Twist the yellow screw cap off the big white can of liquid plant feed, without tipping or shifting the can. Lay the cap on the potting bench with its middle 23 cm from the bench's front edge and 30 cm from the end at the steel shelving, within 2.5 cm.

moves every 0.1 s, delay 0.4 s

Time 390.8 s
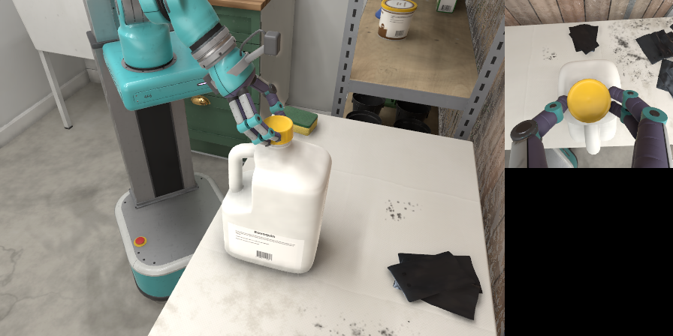C541 R508581370560577479467500406041t500472622i510527623m490527623e451534444

hold
hold
hold
hold
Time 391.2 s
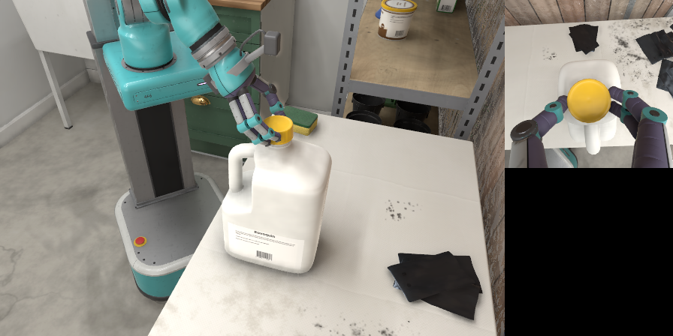C541 R508581370560577479467500406041t500472622i510527623m490527623e451534444

hold
hold
hold
hold
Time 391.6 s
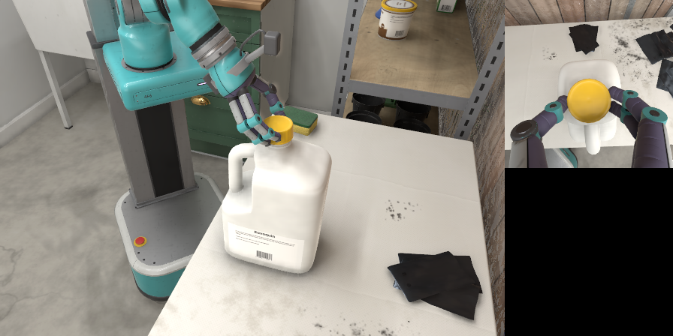C541 R508581370560577479467500406041t500472622i510527623m490527623e451534444

hold
hold
hold
hold
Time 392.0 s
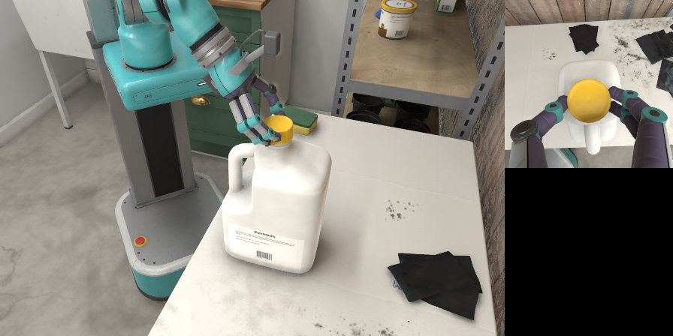C541 R508581370560577479467500406041t500472622i510527623m490527623e451534444

hold
hold
hold
hold
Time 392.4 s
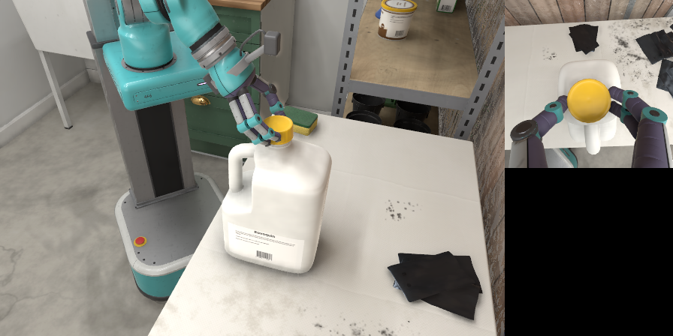C541 R508581370560577479467500406041t500472622i510527623m490527623e451534444

hold
hold
hold
hold
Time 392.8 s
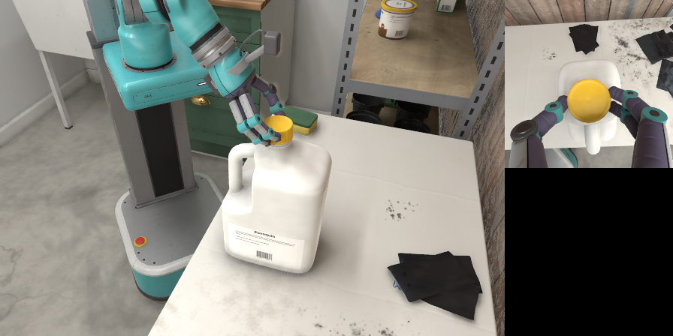C541 R508581370560577479467500406041t500472622i510527623m490527623e451534444

hold
hold
hold
hold
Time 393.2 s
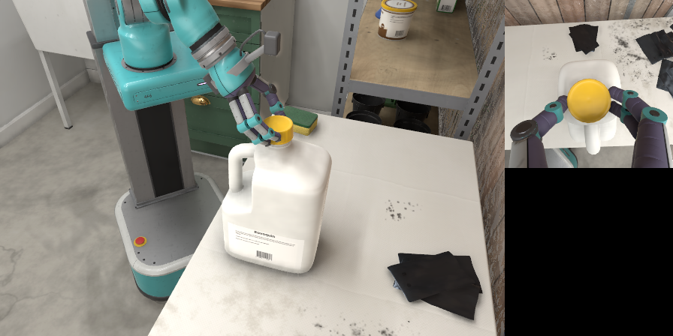C541 R508581370560577479467500406041t500472622i510527623m490527623e451534444

hold
hold
hold
hold
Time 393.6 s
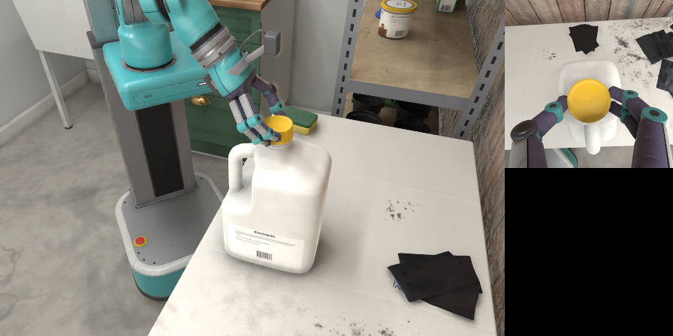C541 R508581370560577479467500406041t500472622i510527623m490527623e451534444

hold
hold
hold
hold
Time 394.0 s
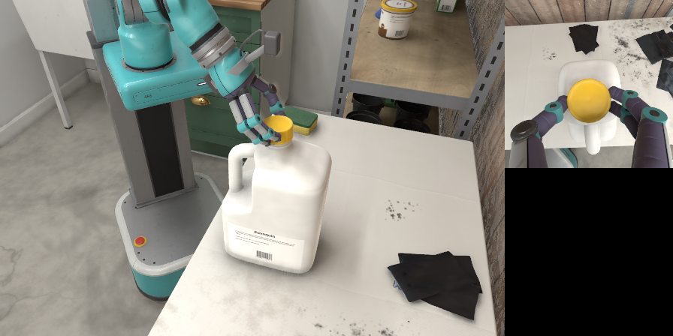C541 R508581370560577479467500406041t500472622i510527623m490527623e451534444

hold
hold
hold
hold
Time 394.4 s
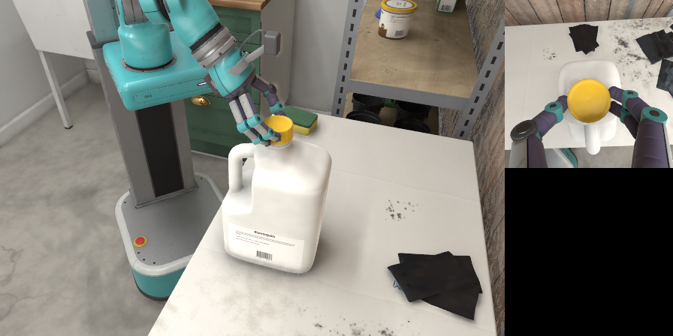C541 R508581370560577479467500406041t500472622i510527623m490527623e451534444

hold
hold
hold
hold
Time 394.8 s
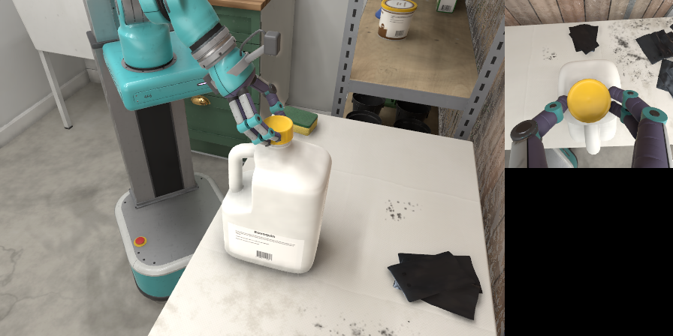C541 R508581370560577479467500406041t500472622i510527623m490527623e451534444

hold
hold
hold
hold
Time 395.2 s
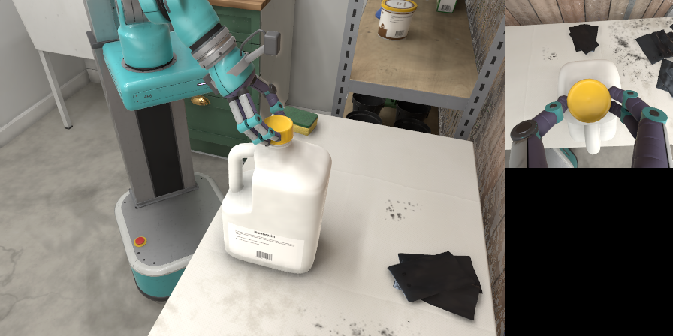C541 R508581370560577479467500406041t500472622i510527623m490527623e451534444

hold
hold
hold
hold
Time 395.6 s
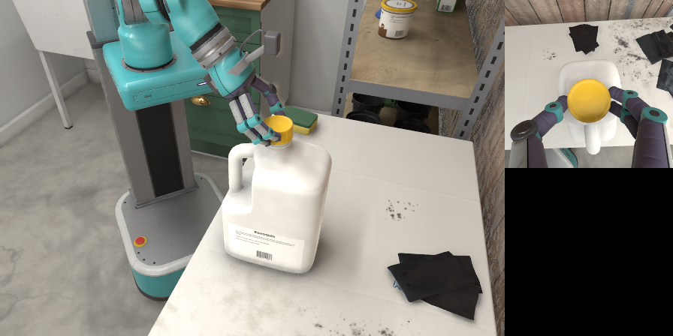C541 R508581370560577479467500406041t500472622i510527623m490527623e451534444

hold
hold
hold
hold
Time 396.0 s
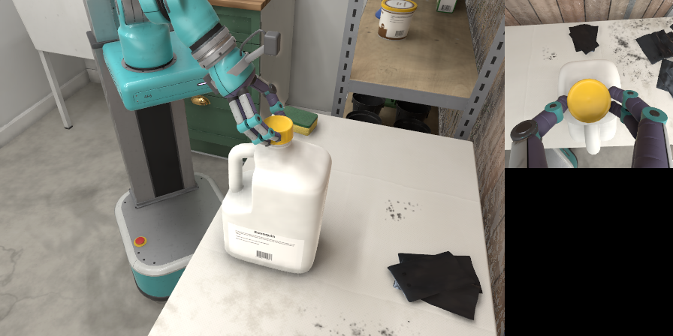C541 R508581370560577479467500406041t500472622i510527623m490527623e451534444

hold
hold
hold
hold
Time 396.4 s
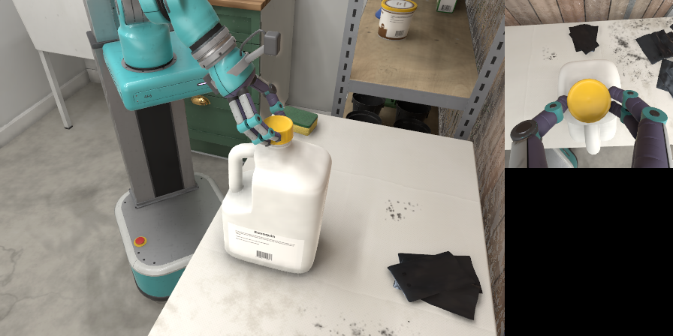C541 R508581370560577479467500406041t500472622i510527623m490527623e451534444

hold
hold
hold
hold
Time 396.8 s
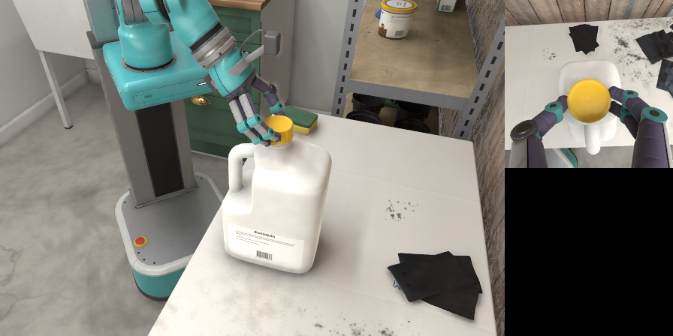C541 R508581370560577479467500406041t500472622i510527623m490527623e451534444

hold
hold
hold
hold
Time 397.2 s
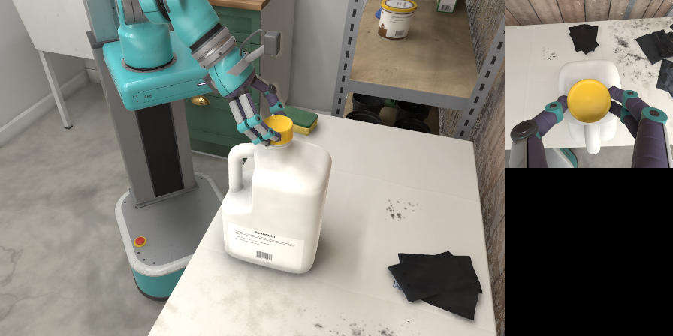C541 R508581370560577479467500406041t500472622i510527623m490527623e451534444

hold
hold
hold
hold
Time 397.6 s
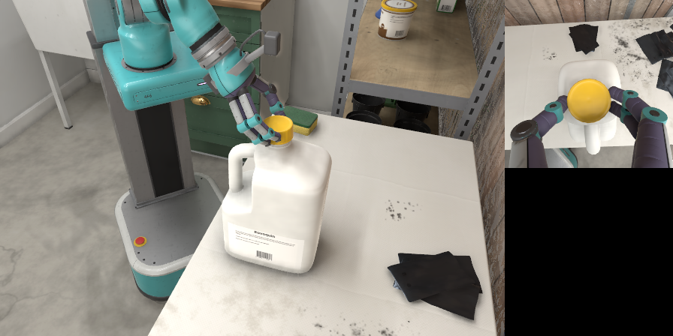C541 R508581370560577479467500406041t500472622i510527623m490527623e451534444

hold
hold
hold
hold
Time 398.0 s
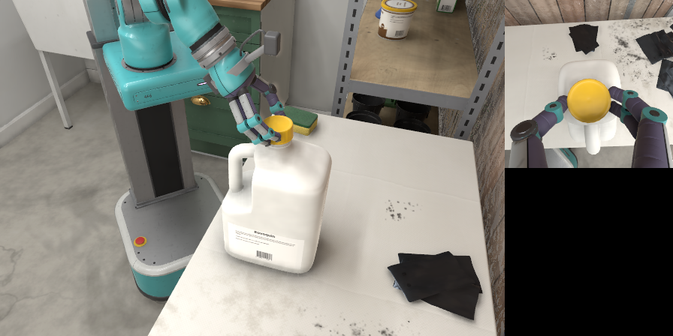C541 R508581370560577479467500406041t500472622i510527623m490527623e451534444

hold
hold
hold
hold
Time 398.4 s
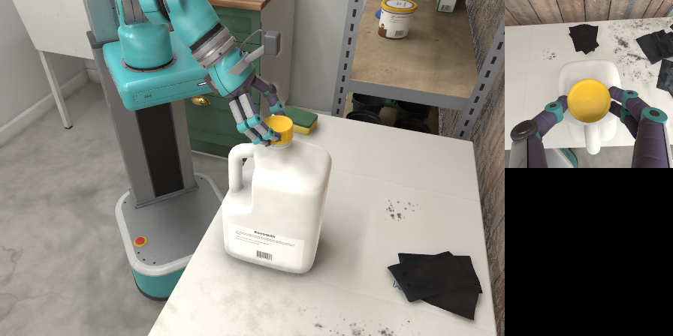C541 R508581370560577479467500406041t500472622i510527623m490527623e451534444

hold
hold
hold
hold
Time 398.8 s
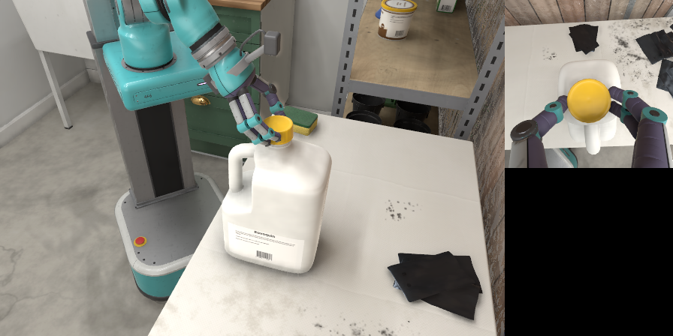C541 R508581370560577479467500406041t500472622i510527623m490527623e451534444

hold
R500497500
R500493500
R500488500
